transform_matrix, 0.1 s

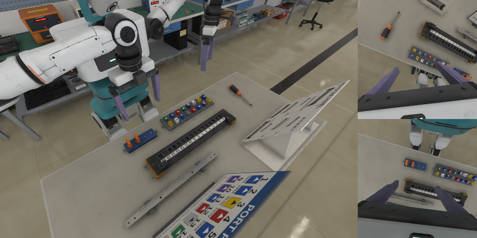R 365 -73 271, 0 0 -100, 0 100 0, 128. L 328 340 259, 7 -9 -99, 45 -89 11, 128. Base. Camera 750 -260 679, -47 45 -76, 70 71 -1
right matrix: -1.000 0.001 -0.001 0.365 0.001 1.000 0.002 -0.073 0.001 0.002 -1.000 0.271; gripper: 0.128
left matrix: 0.892 0.447 0.067 0.328 0.451 -0.887 -0.093 0.340 0.018 0.113 -0.993 0.259; gripper: 0.128
base: 0.000 0.000 0.000

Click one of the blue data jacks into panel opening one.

right matrix: -1.000 0.002 -0.001 0.365 0.002 1.000 0.001 -0.073 0.001 0.001 -1.000 0.271
left matrix: 0.826 0.558 0.085 0.323 0.564 -0.814 -0.135 0.350 -0.006 0.159 -0.987 0.257
